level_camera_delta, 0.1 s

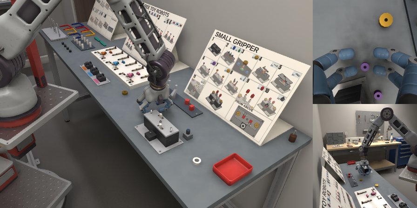R -13 600 842, -11 94 33, 95 0 31, 30, tips 18 -24 131, 18 22 131, -18 22 131, -18 -22 131. Camera 619, 0 56 83, 100 0 0

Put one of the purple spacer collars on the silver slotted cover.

R501513500500500500498t500502500i500500500m500501500r500500500
